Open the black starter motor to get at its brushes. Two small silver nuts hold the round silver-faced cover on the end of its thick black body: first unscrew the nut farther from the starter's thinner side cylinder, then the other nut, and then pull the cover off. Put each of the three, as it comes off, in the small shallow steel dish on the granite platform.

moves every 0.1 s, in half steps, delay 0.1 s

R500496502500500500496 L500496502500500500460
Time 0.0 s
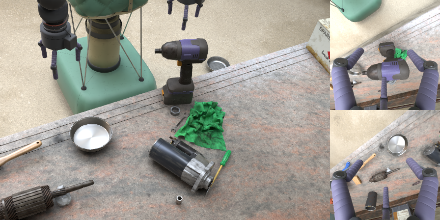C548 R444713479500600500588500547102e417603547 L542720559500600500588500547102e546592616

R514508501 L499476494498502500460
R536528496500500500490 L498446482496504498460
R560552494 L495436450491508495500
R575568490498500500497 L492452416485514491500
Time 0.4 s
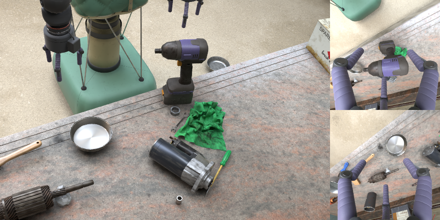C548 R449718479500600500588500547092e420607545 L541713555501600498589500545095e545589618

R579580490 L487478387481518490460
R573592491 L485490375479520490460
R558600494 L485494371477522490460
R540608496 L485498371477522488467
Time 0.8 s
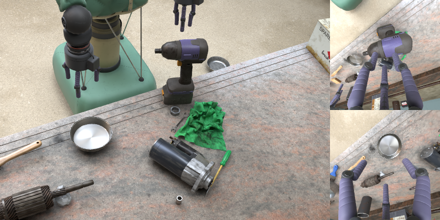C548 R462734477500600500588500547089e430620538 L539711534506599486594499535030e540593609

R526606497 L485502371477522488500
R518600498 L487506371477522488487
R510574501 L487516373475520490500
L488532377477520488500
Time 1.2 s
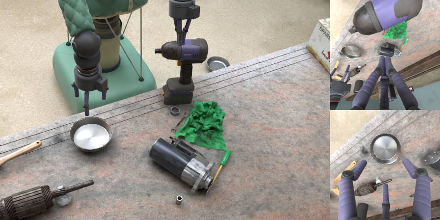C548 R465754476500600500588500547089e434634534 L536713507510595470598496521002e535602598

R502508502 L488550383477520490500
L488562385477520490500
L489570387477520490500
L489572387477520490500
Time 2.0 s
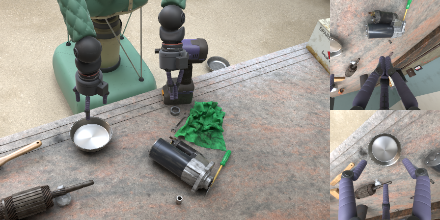C548 R466754476500600499588500547089e434635534 L532736469511584447599487501002e526640577

L495548428483512494500
L498528458489508495500
hold
hold
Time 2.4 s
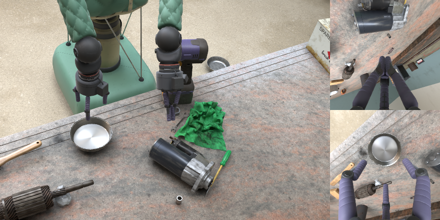C548 R466754476500600500588500547089e434635534 L531743459511580441599484496002e522656575

hold
hold
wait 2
R500494504 L501494508
L499492510
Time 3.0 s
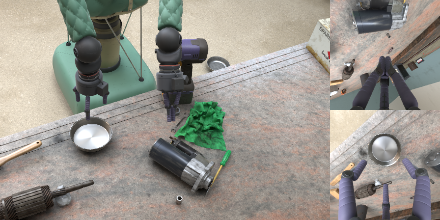C548 R466754476500600500588500547089e434635534 L531743459511580441599483496002e522656575

hold
R500494502
hold
hold
hold
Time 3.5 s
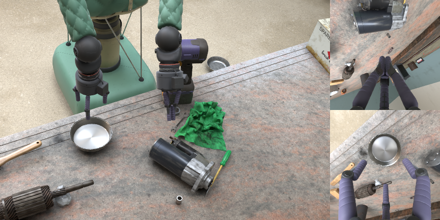C548 R466754476500600500588500547089e434634534 L531742460511580441599483496002e522654575

R500498504 L500498504
R500508504e504522498 L500508504e500522500
R500526502e504538498 L500524504e500538500
R500544502e504556496 L501544506e498556500
R500556502e506566495 L500558504e496568500
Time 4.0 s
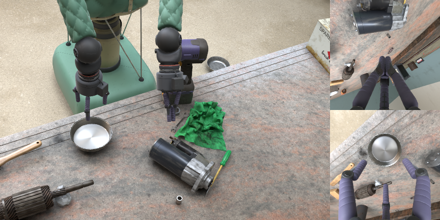C548 R466757476500600500588500547089e434639534 L531745460511580441599483496002e522659575

R500550502e506560495 L500550504e498564500
R500548502e504558498 L500548504e498562500
R500542502e504554498 L500540504e498556500
R500538504e504550498 L498538504e498552500
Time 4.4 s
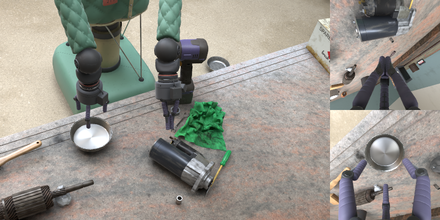C548 R466767476500600500588500547089e434648534 L531755460511580441599483496002e522669575

R500536502e504550498 L500536504e500550500
R500540502e504554498 L500540504e500554500
R500540502e504554498 L500540504e500552500
R500528502e502544500 L500528504e500542500
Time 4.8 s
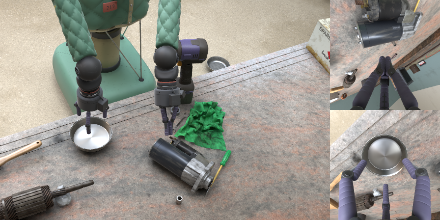C548 R466775476500600500588500547089e434656534 L531763460511580441599483496002e522677575

Re502528500
hold
hold
R500498502
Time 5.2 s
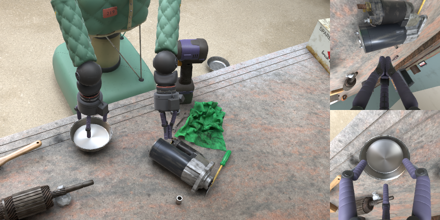C548 R466777476500600499588500547089e434658535 L531766460511580441599483496002e522678575

hold
R500498502
R500510502 L498500504
R500540500 L498510502
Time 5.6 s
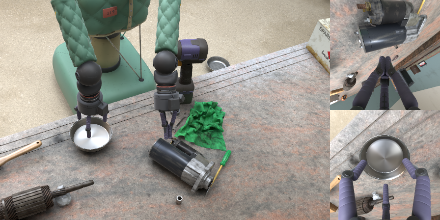C548 R466778476500600500588500547089e434659534 L531766460511580441599483496002e522679575

R500568500500500500513 L498518502
R500576500 L500526502
R498560500 L500524502
R494532497 L500524502
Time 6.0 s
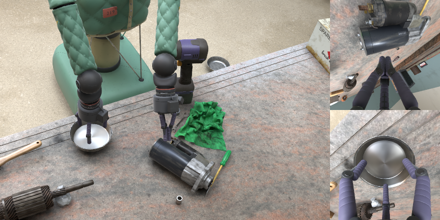C548 R466789476500600500588500547089e436669533 L531770459511580441599484496002e521683575

R487510489 L500524502500502500500
R482498484 L500522502
R476496478 L500514502
R467498471 L498506504
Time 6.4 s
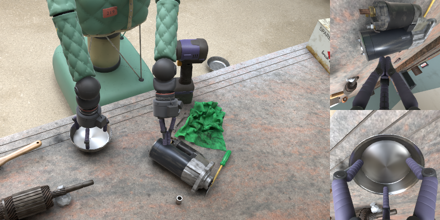C548 R464792474500600500588500547101e435672532 L531775459510580441599484495002e520690575

R458498462
R447498451
R440496446 L500500504
R440496448
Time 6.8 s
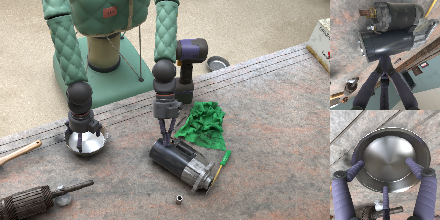C548 R456792467500600500588500547100e431678531 L531775459510580441599483495002e520690575

R449496453
R458498462
R469498471
R482498486
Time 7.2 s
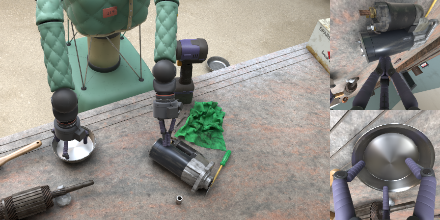C548 R447792458500600500588500547099e429685530 L531775459510580441599484495002e520690575

hold
hold
R504484502500500502485
R508466503500500500460
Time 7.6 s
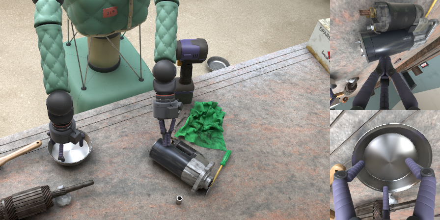C548 R446792457500600500588500547099e429686530 L531775459510580441599484495002e520690575

R510430503500500500460
R515404505502506496460 L499500506
R533406505508522483460
R559428508513540467463
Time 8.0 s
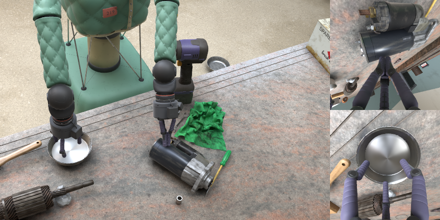C548 R447780457502600500589499545060e428674530 L531775459510580441599483495002e520690575

R578460514518552456500
R586480513519558452477
R590494515521560450500
R592500513519560448496
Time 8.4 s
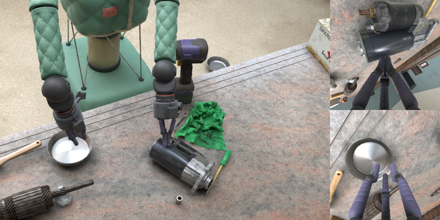C548 R461774458528596506595472514029e427674530 L531775459510580441598483495002e520690575

R590502515519562448500
R590504515519562448497
R590504515519562448500
R590506515519562448497
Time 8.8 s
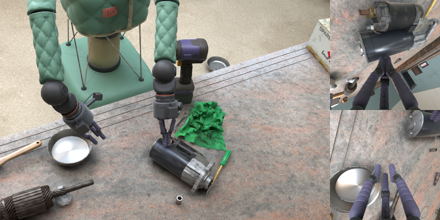C548 R479775461560580499576442472022e425675531 L531775459511580441598483495002e520690575

R590508517519562448500
R588510515521562448497
R586514515523562445500e515538505
R580518512524560443500
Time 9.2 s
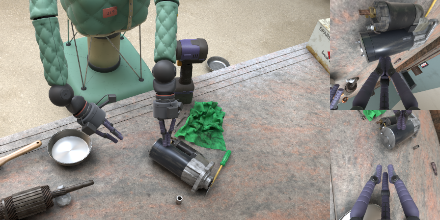C548 R493776463577562484544430444015e426678532 L531775459511580441598483495002e520690575

R569528511526558443500
R559536510528554443500
R547538505527548447500
R537534504525540453500
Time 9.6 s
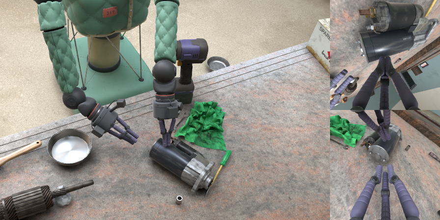C548 R505781464585538464498434425015e430690534 L531775459511580441598483495002e520690575

R526528503518530462500
R521520504515522470500
R513512505508514483500
hold
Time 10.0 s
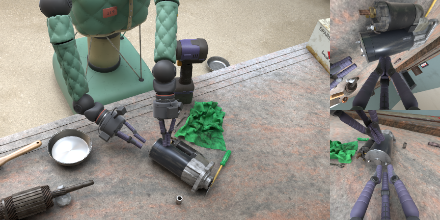C548 R510787464585523452469448420015e434700536 L531775459510580441598483495002e520690575

R500498502500502498500
hold
hold
R500496502
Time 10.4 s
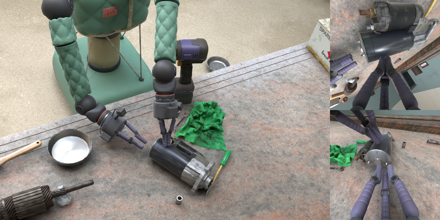C548 R510787465584522451468448421015e434701537 L531775459510580441598483495002e520690575

hold
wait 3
R509502493495496492500 L501502506
R518506484492494485500 L501506506
R524508479490494483500 L501510506
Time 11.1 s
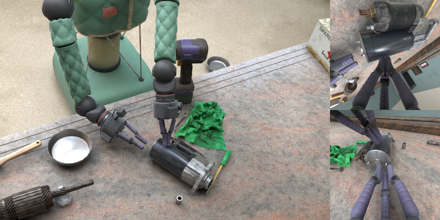C548 R511788463586518452467448421015e435706537 L531775459510580441599484495002e520690575

R524504481492496485500 L499512506
R521498486493500489500
R515498492
R510496497
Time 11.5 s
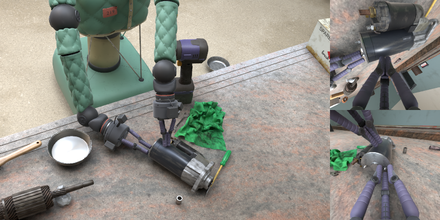C548 R515789460588509453464447423015e439716541 L531775459510580441599484495002e520691575

hold
hold
R502498500
R502498502500500500485
hold
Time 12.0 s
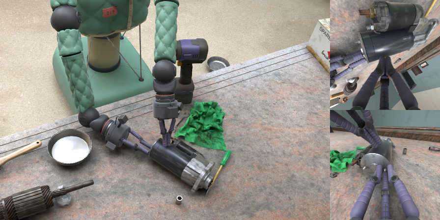C548 R515789460588509453464447423015e439717541 L531775459510580441599483495002e520691575

R500498502
hold
hold
hold
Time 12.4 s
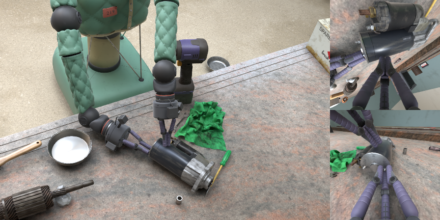C548 R515789460588509453464447423010e439717541 L531775459510580441599484495002e520691575

R502496502492498503500
R502496502456496523500
R500496502414492545500 L499512506
R500496502384488562500
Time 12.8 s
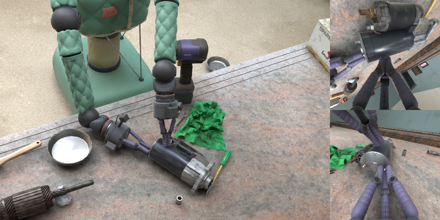C548 R515789460588509452473428437009e439718542 L531775459510580441599484495002e520691575

R500496502374486567500
R500496502372486569500
R500496502372488569500
R500496502370488569500
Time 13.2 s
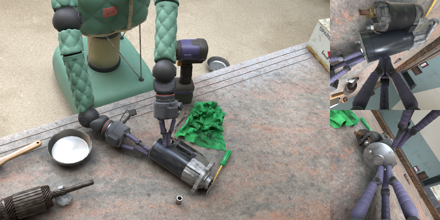C548 R515789460588509453514401507008e440720545 L531775459510580441599484495002e520691575

R500496502378486565500
R500496502416490545500
R500496502458494522500
hold
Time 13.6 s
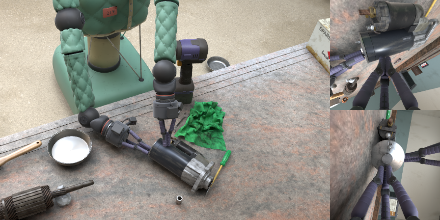C548 R515789460588509453539429558008e441723549 L531775459510580441599484495002e520691575

hold
hold
R502496502500500498510
R500496502500500498507e499500492
Re499498488
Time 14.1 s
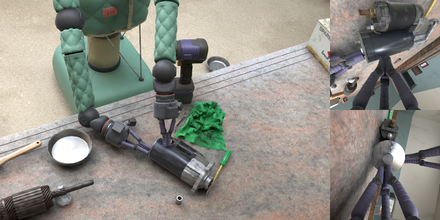C548 R515789460588509453539429559009e441723548 L531775459510580441599484495002e520691575

hold
hold
hold
R500496504523502490500
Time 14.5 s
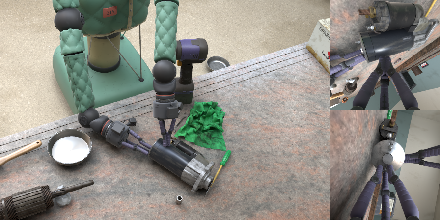C548 R515789460588508453538429559015e440722547 L531775459510580441599483495002e520691575

R498496504565506467500
R498494504603510445500
R498496502622512435500
R498498502626512433500
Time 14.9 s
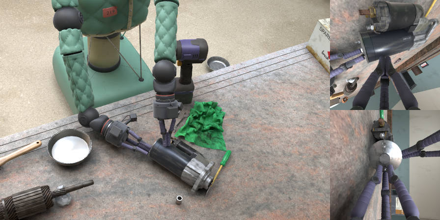C548 R515789460588509453522405522015e439719544 L531775459510580441599484495002e520691575

R500498502628512433500
R502498502628514431500
R504494500628514431500
R504496500605510445485
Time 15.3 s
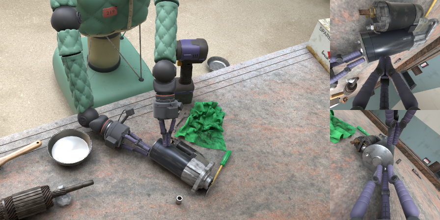C548 R515789460588509453475424440015e439717541 L531775459510580441599484495002e520691575

R502496500563506467500
hold
hold
R502496502
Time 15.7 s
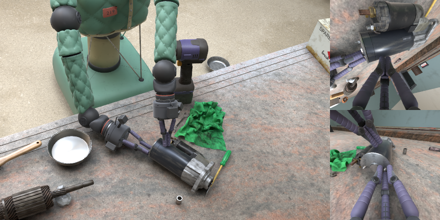C548 R515789460588509453464447423009e439717540 L531775459510580441599484495002e520691575

hold
R500496502475498513500
R500496502433492535500
R500496502397488555500
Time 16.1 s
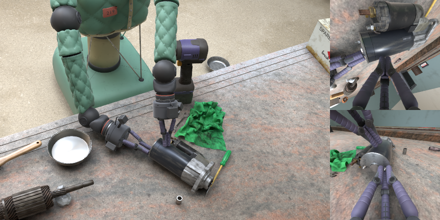C548 R515789460588509452467440427008e439717541 L531775459510580441599484495002e520691575

R500496502378488565500
R500496502374488567500
R500496502372488567500
R500496502372486569500
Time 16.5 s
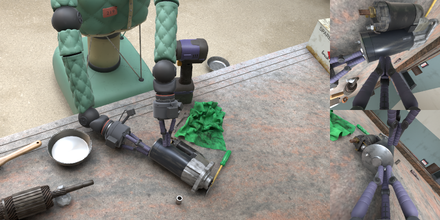C548 R515789460587509452503401487008e440719544 L531775459510580441599484495002e520691575

R500496502372486569500
R500496502395488557510
R500496502437492533507
hold
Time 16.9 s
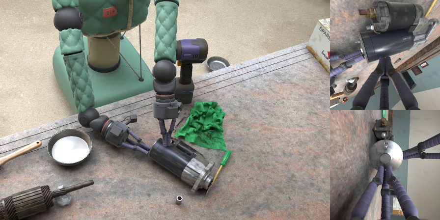C548 R515789460588509453537425554008e440722547 L531775459510580441599484495002e520691575

R500496502494500503500
hold
R502496502500500500500
R500498504523502488500
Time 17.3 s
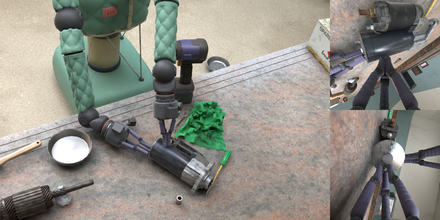C548 R515789460588509453539429559015e440722547 L531775459510580441599484495002e520691575

R498496504565506465500
R496496504603510445500
R498496502622512433500
R500496502628512431500
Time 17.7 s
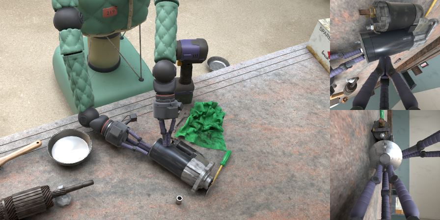C548 R515789460588509453522405523015e439719544 L531775459510580441599484495002e520691575

R500498504628512431500
R500496502628512433500
R502496500628512433500
R504496500605510445485
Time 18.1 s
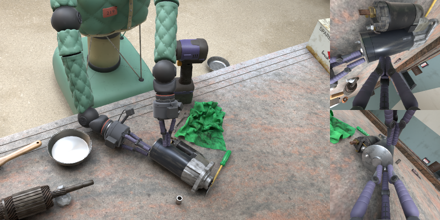C548 R515789460588509453480417448015e439717541 L531775459510580441599484495002e520691575

R504496500563506467500
hold
hold
hold
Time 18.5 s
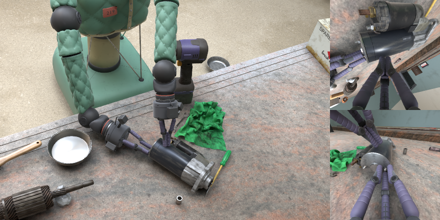C548 R515789460588509453464447423014e439717541 L531775459510580441599484495002e520691575

hold
hold
hold
R500496502475498513500
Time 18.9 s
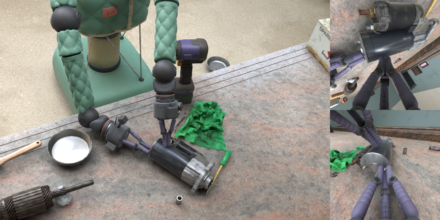C548 R515789460588509453464447423009e439717541 L531775459510580441599484495002e520691575

R500496502435494535500
R500496502397490555500
R500496502378488565500
R500496502372486567500
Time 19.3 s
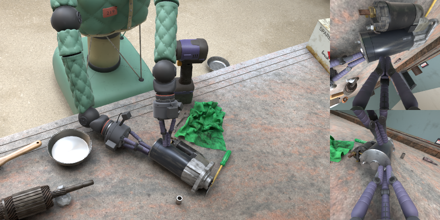C548 R515789460587509452482415451008e439718542 L531775459510580441599484495002e520691575

R500496502372486567500
R500496502372486569500
R500496502372486567500
R500496502395490555510
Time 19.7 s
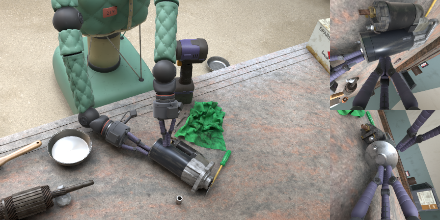C548 R515789460588509453524407526008e440721546 L531775459510580441599484495002e520691575

R500496502437494533507
hold
hold
hold
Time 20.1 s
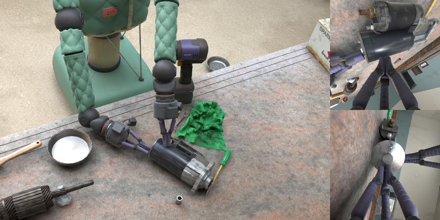C548 R515789460588509452539429559010e441722548 L531775459510580441599484495002e520691575

hold
R500498504523502488500
R498496504565506465500
R496496504603510445500
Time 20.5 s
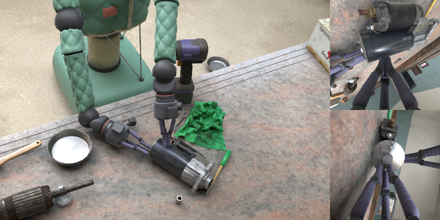C548 R515789460588509453536423553015e440722547 L531775459510580441599484495002e520691575

R498496504622512435500
R500496504626512433500
R500496502628512431500
R502496502628512431500
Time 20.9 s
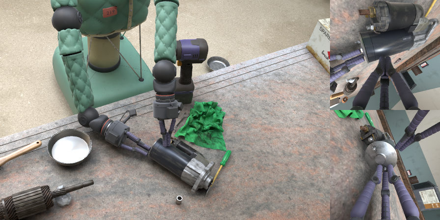C548 R515789460588509453501401484015e439718543 L531775459510580441599484495002e520691575

R502498500628512433500
R504496500605510445485
R504498500563506467500
hold
